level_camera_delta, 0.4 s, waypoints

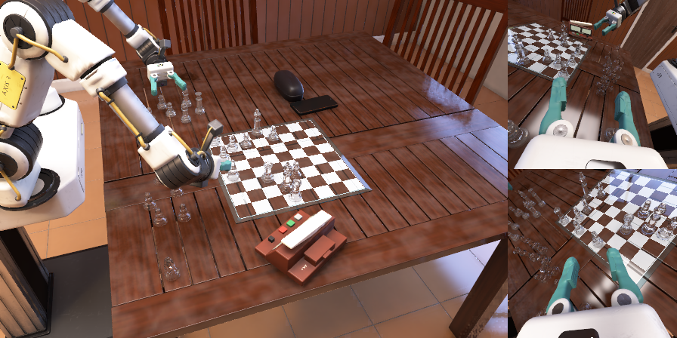R -89 573 708, 25 58 78, 95 1 -31, 42. L -247 568 1049, 43 24 -87, -89 -5 -46, 72. Camera 1449, 0 64 77, 100 0 0

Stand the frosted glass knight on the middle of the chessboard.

R525512558495495500500 L500500500500500500500
